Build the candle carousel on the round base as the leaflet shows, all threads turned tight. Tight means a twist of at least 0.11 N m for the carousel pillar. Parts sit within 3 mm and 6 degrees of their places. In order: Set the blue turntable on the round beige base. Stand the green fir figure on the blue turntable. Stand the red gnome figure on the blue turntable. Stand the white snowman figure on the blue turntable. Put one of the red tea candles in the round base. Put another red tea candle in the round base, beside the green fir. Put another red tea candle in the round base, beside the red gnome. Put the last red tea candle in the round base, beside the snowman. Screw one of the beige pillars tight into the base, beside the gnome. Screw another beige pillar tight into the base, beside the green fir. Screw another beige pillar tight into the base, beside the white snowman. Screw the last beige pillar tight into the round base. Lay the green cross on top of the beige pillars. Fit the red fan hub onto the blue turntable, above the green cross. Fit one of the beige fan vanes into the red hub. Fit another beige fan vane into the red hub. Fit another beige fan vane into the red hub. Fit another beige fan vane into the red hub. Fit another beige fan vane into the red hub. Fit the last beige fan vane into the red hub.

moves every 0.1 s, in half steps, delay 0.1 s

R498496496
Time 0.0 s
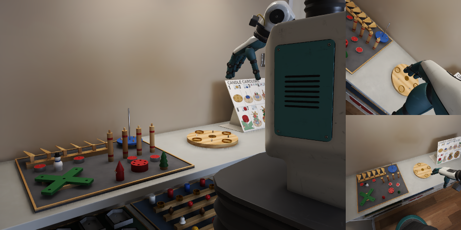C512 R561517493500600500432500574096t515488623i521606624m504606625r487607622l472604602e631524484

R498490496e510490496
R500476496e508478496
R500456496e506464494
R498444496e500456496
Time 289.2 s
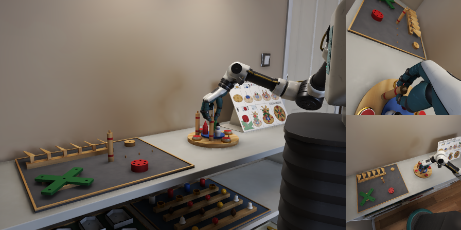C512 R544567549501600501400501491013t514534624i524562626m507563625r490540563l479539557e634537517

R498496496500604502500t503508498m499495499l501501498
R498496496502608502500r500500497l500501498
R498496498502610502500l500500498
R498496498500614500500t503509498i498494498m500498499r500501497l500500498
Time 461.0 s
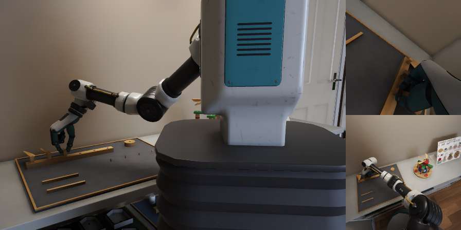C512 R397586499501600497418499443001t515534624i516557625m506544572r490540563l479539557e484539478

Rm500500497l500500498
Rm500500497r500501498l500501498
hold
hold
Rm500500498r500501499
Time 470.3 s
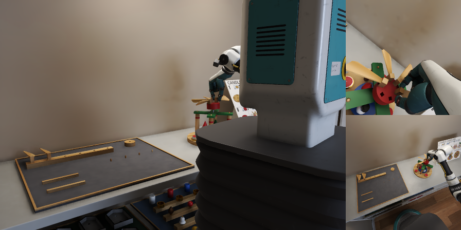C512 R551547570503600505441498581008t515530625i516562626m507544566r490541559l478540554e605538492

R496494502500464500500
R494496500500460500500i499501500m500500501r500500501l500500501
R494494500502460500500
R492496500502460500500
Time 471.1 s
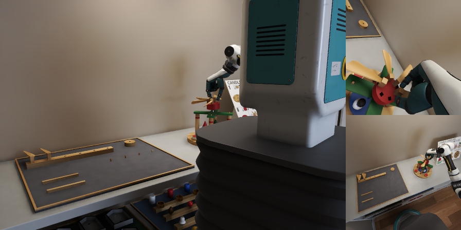C512 R548547572500600506408498540008t515530625i515563626m507544567r490541560l478540555e606531496

R492496498500462500500m500500502r500499501l500499501
R492496498500462500500
R494496496500462500500r500500502
R494496496500468500500r500500501
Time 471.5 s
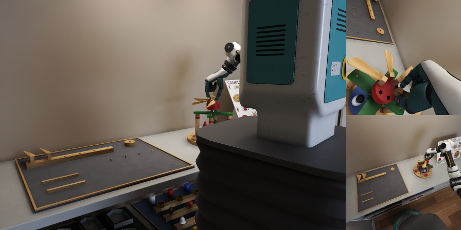C512 R547547572498600506401498515008t515530625i515563626m507544568r490541561l478540556e601528500

R496496496500476500500t500497500i500502500m500500502r500500501l501500501
R498494500500486500500t500498500m500499503r500500502l501500502
R498494502m500499503
R498494506m500500502r500500502l500500502
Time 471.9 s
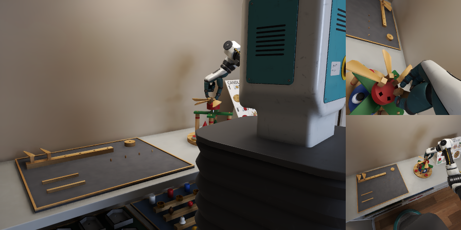C512 R546547573497600505400497500011t515529625i515565626m507543571r490541563l479539557e596525502

R500494506m500500502r500500502l500500502
Rm499500502
R500494498
hold
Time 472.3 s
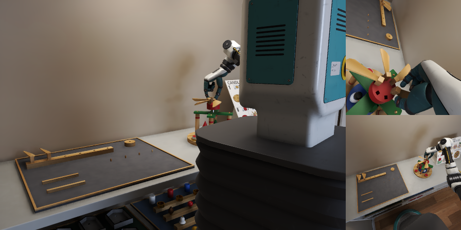C512 R546546574497600505400498500011t515529625i515565626m506543573r490541565l479539559e594524503

hold
R496474496m500501501
R488454495500502500500t500499500i499501500
R457450486498504498500
R431464477494506498500
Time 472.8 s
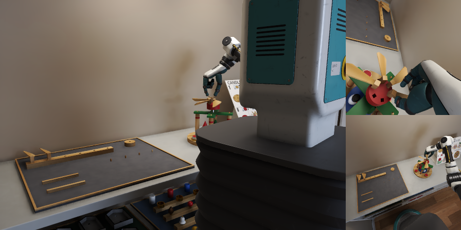C512 R545541574498600505400498501012t515528625i515566626m506544574r490541566l479539559e593522503

R423476476494506498500
R439484481496506500500
R465492488498504500500
hold
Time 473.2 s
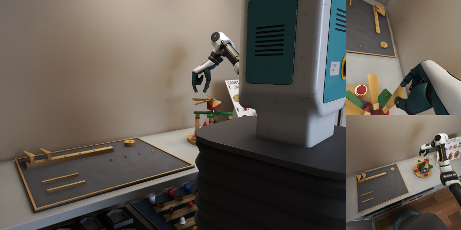C512 R531538570499600501400498505012t514528625i515566626m506544574r490541566l479539559e581522503

hold
hold
hold
R498496496 B501500503
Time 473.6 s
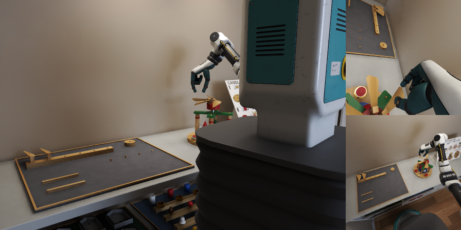C512 R531538570498600501400498505012t514528625i515566626m506544574r490541566l479539559e580522503

B502502511
B505504523
B508506535
B510508546
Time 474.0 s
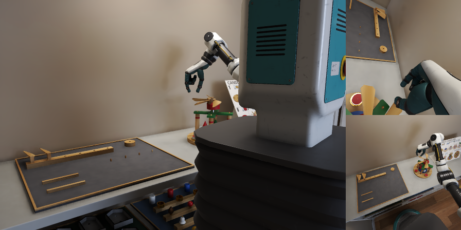C512 R521537568498600501400498501012t514528625i515566626m506544574r490541566l479539559e575522504

B512510556
B514511564
B515512570
B516513575
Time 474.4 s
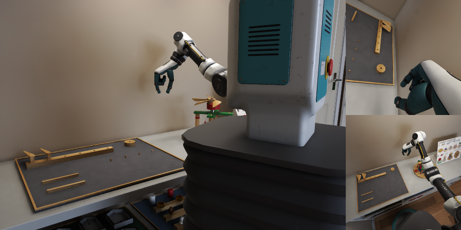C512 R484538560498600501401498483012t514528625i515566626m506544574r490541566l479539559e551522506

B517513578
B517513578
B516514577
B515513574
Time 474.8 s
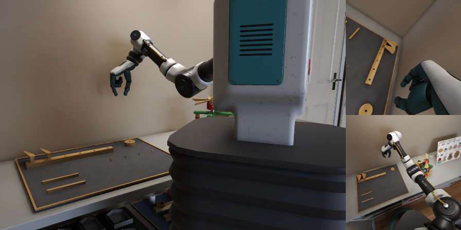C512 R445538543498600501407499464012t514528625i515566626m506544574r490541566l479539559e517522502

B515512568
B513510560
B511509551
B509507541
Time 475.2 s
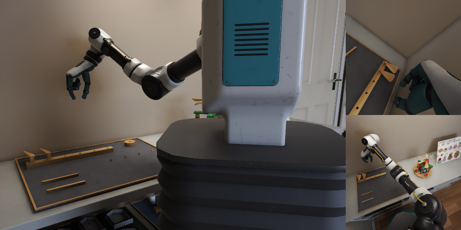C512 R409538517498600500416499446012t514528625i515566626m506544574r490541566l479539559e488522492

B506505529
B503502517
hold
hold
